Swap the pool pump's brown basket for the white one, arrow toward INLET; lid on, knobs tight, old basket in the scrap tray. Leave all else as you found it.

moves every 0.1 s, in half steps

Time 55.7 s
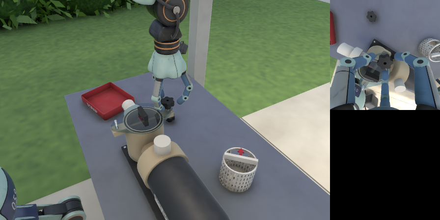C539 R499597380500600500540500408050t500467646i529517646m471517646e433486350

R500500500498616500500
R500500500500608500500
R500500500500594500500
R500500500500556500500
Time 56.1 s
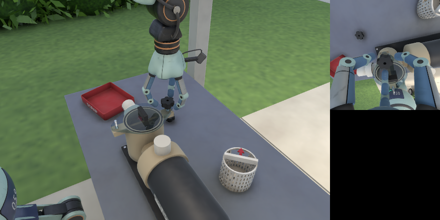C539 R499597380500600500472500404050t500467646i529517646m471517646e433486350

R500500500500522500500
hold
hold
R500500500500498500500t500505500i496498500m505497500
R500500500500496500500t500511500i491495500m510494500
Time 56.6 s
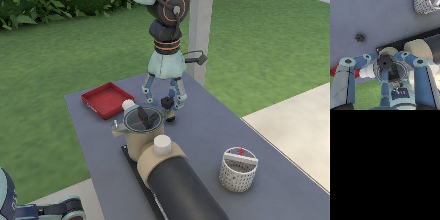C539 R499597380500600500463500407049t500468646i528516646m472516647e433486350

R500500500500492500500t500511500i491495500m510494500
R500500500500482500500t500511500i491494500m510494500
R500500500500444500500t500503499i496498499m504497498
R500500500500404500500t500514493i483490491m518490490
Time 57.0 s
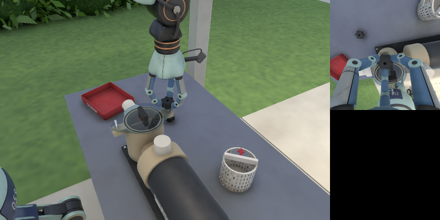C539 R499597380500600500483500401030t500477647i520512647m480511647e433486350

R500500500500384500500t500527484i468481476m533482475
R500500500500382500500t500534477i461477465m540478464
R500498498500382500500t500533478i462478467m539478465
R500498498502380500500t500532479i463479468
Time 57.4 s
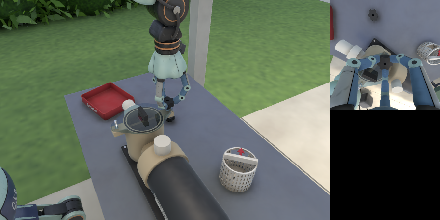C539 R499598380500600500565500424025t500480645i518510645m482511645e433486350

R500496498502380500500m538477466
R500496498500380500500
R500496498500380500500
R500496498500378500500
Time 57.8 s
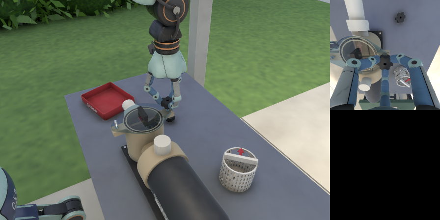C539 R499598380500600500600500505025t500480645i519510645m482511645e433486350

R502496498500382500500
R502496498500382500500
R502496498502382500500
R502496498502382500500
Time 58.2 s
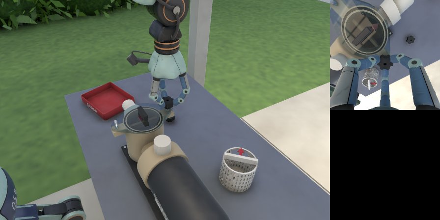C539 R499598380500600500559500581025t500480645i519510645m482511645e433486350

R502496498500382500500i462480468
R502496500500380500500
R502496500500378500500
R502496500500380500500
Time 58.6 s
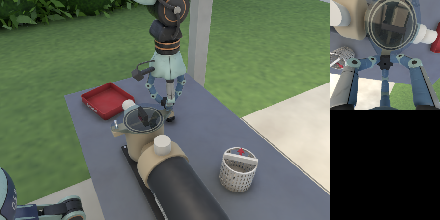C539 R499598380500600500473500596025t500480645i518510645m482511645e433486350

R502496500500382500500
R502494500502382500500
R500494500502380500500
R500496500500384500500
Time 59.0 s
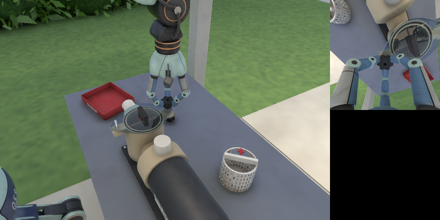C539 R499597380500600500413500550025t500480645i518510645m482511645e433486350

R500498500500392500500
R500500500500410500500
R500500500500446500500
hold
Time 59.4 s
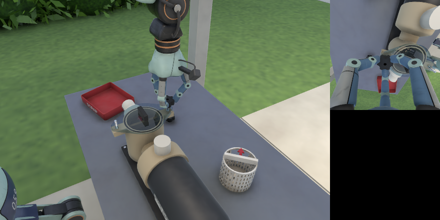C539 R499597380500600500403500477025t500480645i518510645m482511645e433486350

Rt500531480i462481468m538476466
hold
R500498500t500529482i464482472m535477470
R500490500t500526485i468484477m533479475
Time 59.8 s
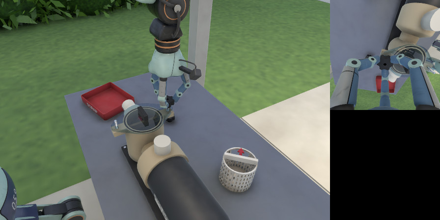C539 R499597380500600500403500476025t500480645i518511644m481511645e433486350

R500482500t500523487i471485480m530481478
R498480500t500522488i473486482m529482480
R498482500t500520489i475486484m528483481
R500488500t500519490i476487485m527484482
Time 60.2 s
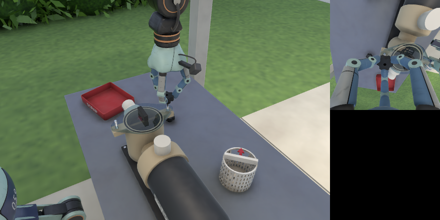C539 R499593380500600500403500476026t500480645i517512645m480510646e431484350

Rt500519491i477487486m526484483
Rt500518491i478487486m526485484
Ri478487487
R500500502500502500500i479488487m525486484
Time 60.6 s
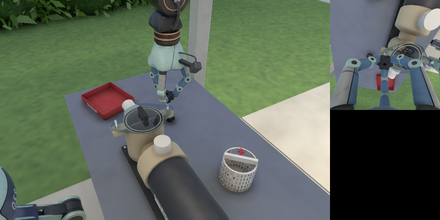C539 R499592380500600500403500476026t500479645i517511645m480510646e431484349

R497494514500516500500
R494490529500534500500
R488502553500556498500
R483520576500576498500
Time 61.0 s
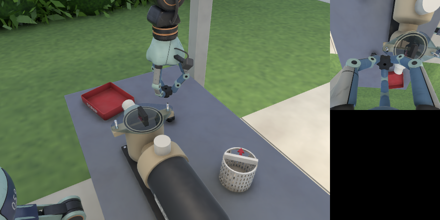C539 R498592387501600500400501501026t500479645i517511645m480510646e431485352

R481534588500586498500
R481542588500590500500
R481548586500594498500
R482552584500594498500t499517492i480488488
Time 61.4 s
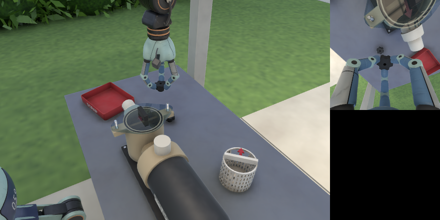C539 R493601406501600499422501563026t500479645i517511645m480510646e433491362

R482558580502592498500m526486484
R484564574502592498500
R485572566503592497500t499518491
R486576556501590496500
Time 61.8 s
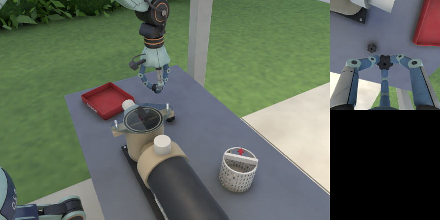C539 R490615422502600499480501598026t500479645i518511645m481510646e437501373

R491586543502592498500
R496588530502588498500
R497574514502570498500
R499556506503550497500
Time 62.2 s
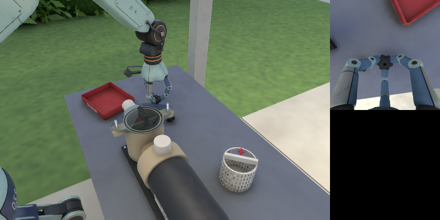C539 R488632429502600499541500591026t500479645i518511645m481510646e441513381

R500538500502528498500
R500524500
R500510498
hold
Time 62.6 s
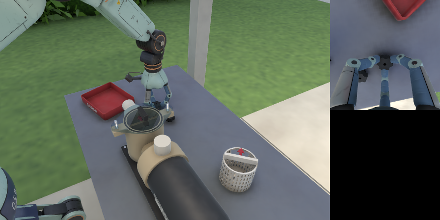C539 R488638429502600499552499586026t500479645i518511645m481510646e442517382

hold
Rt499513494i484491492m520489489
R500500500t500505498i494497498m507496497
Rt500499500i501500500m499500500
Rt500497500i502501500m497501500
Rt500495500i504502500m496502500
R500498500t500489500i510505500m491506500
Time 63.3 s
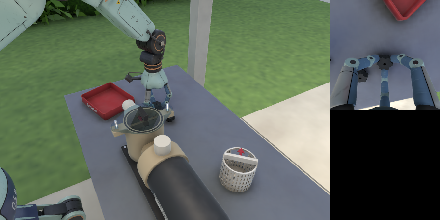C539 R488638429503600499551499586032t500476646i520512645m478512646e442517382

R500478500500502500500t500490501i509505501
R498454500500504500500t500494501m495504501
R499428496500510500500
R498410489500516500500
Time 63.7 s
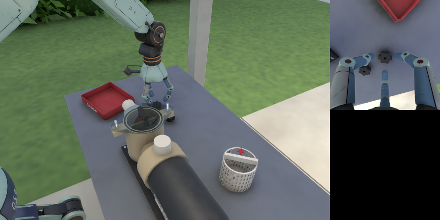C539 R488631429503600499554499584051t500466646i528517646m471517646e440511379

R499402477500518500500
R496406462500520502500
R495412446500520502500
R494422433500520502500
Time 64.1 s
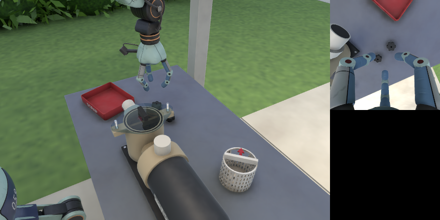C539 R487608421502600500566499575051t500467647i529517646m471517647e434497370

R492432423500520502500
R492442414500518502500
R493454408500518502500
R492462406500520502500
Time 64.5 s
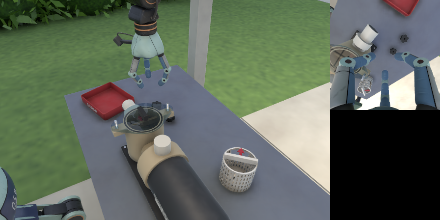C539 R486596405502600500575499566051t500467647i529517646m471517647e427484357

R491470402500520502500
R491476400500518502500
R492488404500518502500
R494502415498516502500
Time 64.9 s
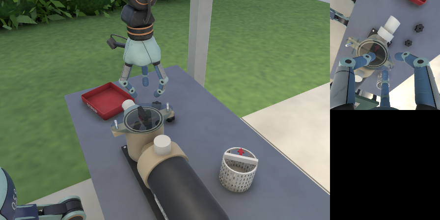C539 R484590380500600501585499552051t500467647i529517646m471517647e420477346

R496518442498514502500
R499526469500510500500
R500518490
R498506498
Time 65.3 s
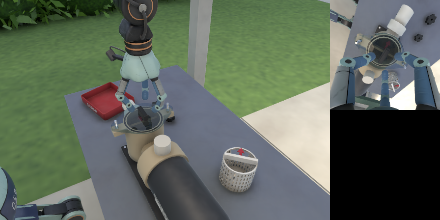C539 R483594372500600501589499546051t500467647i529517646m471517647e420477344

hold
hold
R502514502498500500500t500506500i496497501m506497500
R502528502t500511500i491494501m510494500
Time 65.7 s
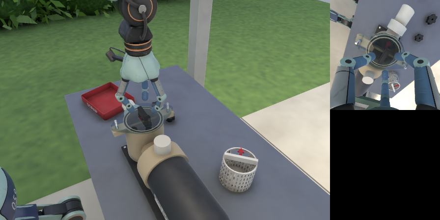C539 R483595372500600500589500546050t500468647i529517646m471517647e421477345

R500530502i490494500
R500526502t500506498i492496497m508495497
R500514502t500502500i497498500m503498500
Rt500507497i491495496m510495496
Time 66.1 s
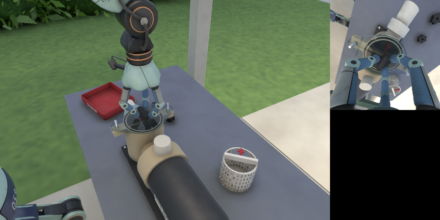C539 R483600372500600500589500546028t500478646i519511645m481511646e424479346

R500500500t500500501i500500501m500500501
Rt500506498i492496497m508495497
Rt500502502i499499502m501499502
Rt500507501i495497501m504497501
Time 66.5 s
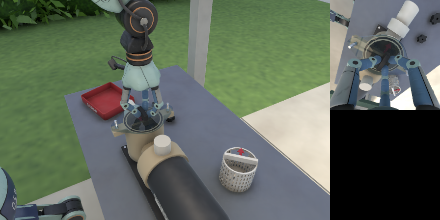C539 R483600372500600500589500546017t500482645i514508645m487508645e424479346

Rt500504499i496497498m505497498
Rt500513492i483490489m517490488
Rt500522485i474485478m526484477
Ri478486482m522485481
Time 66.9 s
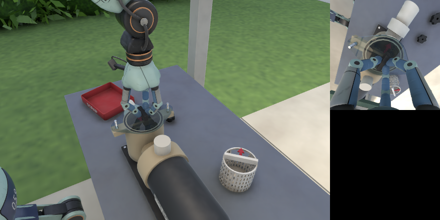C539 R483600372500600500589500546006t500484645i506506642m494506642e424479346

Rt500524485i482485485m519484484
Rt500524486m518484485
Ri483484486
Rm518483485
hold
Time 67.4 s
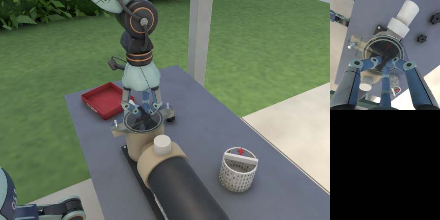C539 R483600372500600500589500546005t500484645i506506642m495506642e424479346

hold
Rt500525485i484483485m517482484
hold
R500496500
R500482500
R500466500i485483486m516482485
R498458500
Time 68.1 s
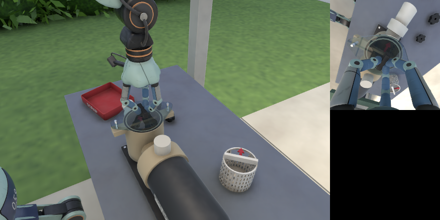C539 R483597372500600500589500546005t500484645i506506642m495506642e422478345

R500460500
R500476500i486483486m515481485
hold
R500498500
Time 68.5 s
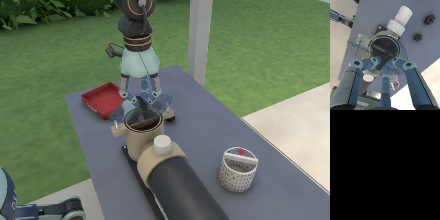C539 R483591372501600500589500546005t500484645i506506642m495505643e419476344

Rt500525484i487483487m514481486
R502496500
R507480504500494502500
R519464508500482502500
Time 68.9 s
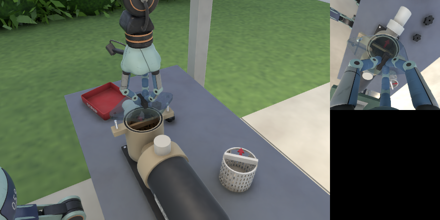C539 R484589373500600500587500549005t500484645i506505642m495505643e419476344

R547460519500468500500t500526484i488482488m513481487
R575464531500456500500
R592476539500450500500
R597490542500448500500m512480486
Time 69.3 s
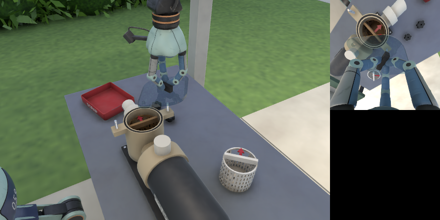C539 R501582380500600499566501575005t500483645i506505643m495505643e427481347

R595510541500448498500
R594528539500448498500
R583550534500448498500t500526483i490482488m511480487
R573570530500446498500t500524486i479486482m521486481
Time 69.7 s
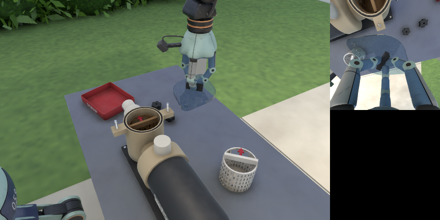C539 R520591388500600499531501595005t500483645i506505643m494505643e443496355

R556584525502448498500
R541594517502448498500
R526600510500448498500
R517606508500448498500
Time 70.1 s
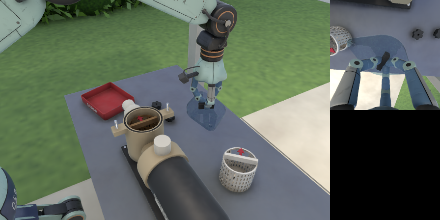C539 R528612391500600499492501600005t500484645i506506643m495506643e454512359

R511606505500448498500
R506602501500450500500
R502586500500458500500
R500566500500468498500
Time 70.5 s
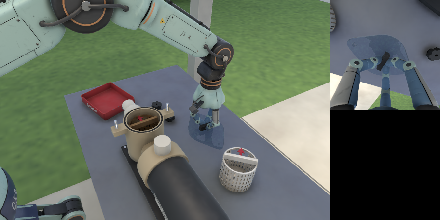C539 R530633392500600499458501591005t500484645i506506643m495506643e460525362

R500542500500482498500
R500524500
R498512500
hold
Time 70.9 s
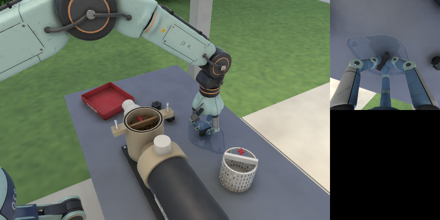C539 R530638392501600499454501589005t500484645i506506642m495506643e461529362

Ri480486482
hold
Rt500518490i484489487m516489487
R500502500t500506497i494496496m506496496
Rt500499500i501500500m499500500
R500500500t500497500i503501500m498501500
Rt500495500i504502500m496502500
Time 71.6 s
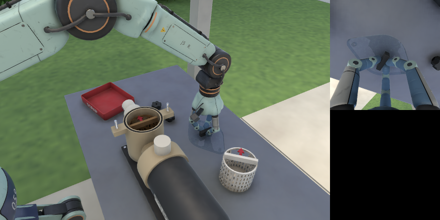C539 R530637392501600499454501589010t500481646i508507643m493507643e461529362

Rt500492500i510505502m489505502
R500498500t500492501i511505503m487505503
R500486500t500498501i510504503m489504503
R500468500
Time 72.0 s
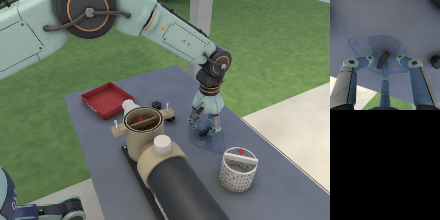C539 R530635392501600499454501589031t500474646i519512646m481512646e461528362

R500450500t500502500i504501501m497501501
R498434500
R494416499
R489400495m499500500
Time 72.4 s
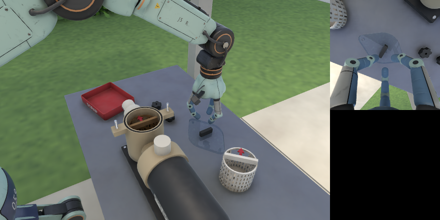C539 R529619392501600500454501589033t500475646i521512646m479512646e457519361

R477396491
R464400486
R447410480
R434426473
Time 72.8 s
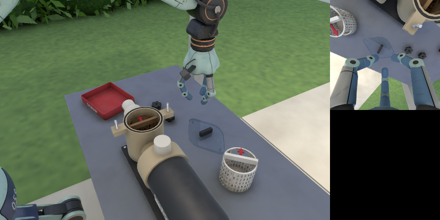C539 R520599388501600500454501589033t500475646i521512646m479512646e448502357

R419444468500500502500
R408462463
R404480463
R402496460
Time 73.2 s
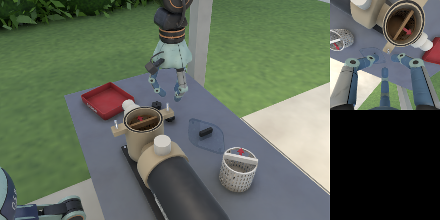C539 R500591380501600500454501589033t500475646i521512646m479512646e432485350

R404510461
R408522463
R434528475
R460530485
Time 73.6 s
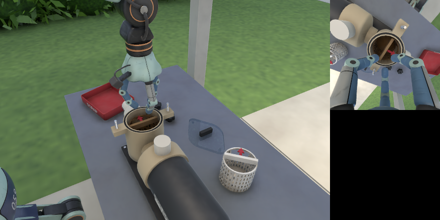C539 R484595374501600500454501589033t500475646i521512646m479512646e421478345

R485520493
R497508497
hold
hold
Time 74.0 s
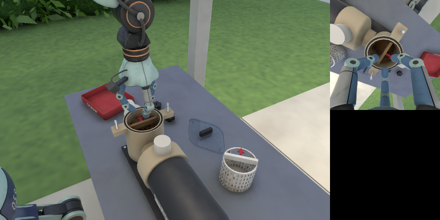C539 R482598373501600499454501589033t500475646i521512646m479512646e421478345

R500514500502502502500t500504500i497498500m504498500
R500526500
R500532500t500504500i497498500
R500530500t500503500i496498500m503498500
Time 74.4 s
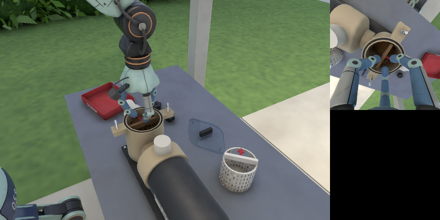C539 R482603373499600500455500589025t500480646i518510646m482510646e424479346

R500524500t500506498i493496497m507496497
R500516500t500502500i498499500m502499500
R500514500t500508497i490494495m510494495
R500514502t500498501i502501501m498501501
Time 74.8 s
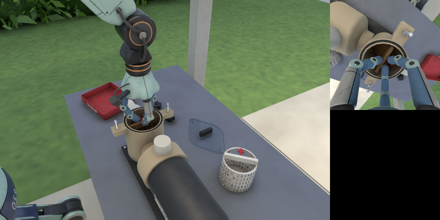C539 R482607373499600500455500589011t500485645i512507644m489507644e427481348

Ri502502502m497502502
Ri505503503
Rt500498501
hold
Rt500504500i496498500m504497500
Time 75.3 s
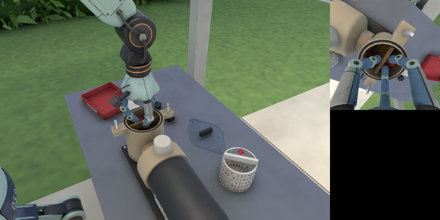C539 R482608373500600500455500589021t500481647i516509646m484509647e427481348

R500502498t500505500
Rt500505500i496497500m505497500
R500502500t500505500i496497500m505497500
R500502500t500499500i496497500m500500499
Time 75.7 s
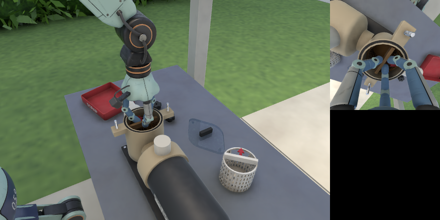C539 R482608373500600500455500589012t500486647i512507647m489507647e427481348

R500504500i495497499
Rt500499499i495496499m499500499
R500504500i495496499
Rt500508497i494496496m507496497
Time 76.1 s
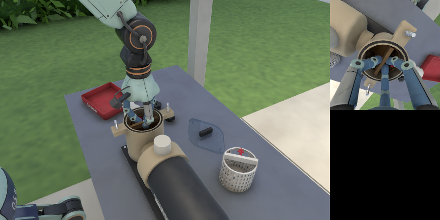C539 R482609373500600500455500589011t500483647i508505647m488507646e428482348

R500502500t500514494i488492491m514492492
R500504498t500518490i483489486m519489487
Rt500516491i484488487m516490489
R500498500t500516492i484487488m515489490
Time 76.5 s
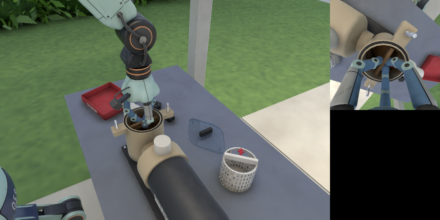C539 R482609372500600500455500589005t500486646i506505645m492506645e428482348

R500488500
R500472500
R500456500
R500444500
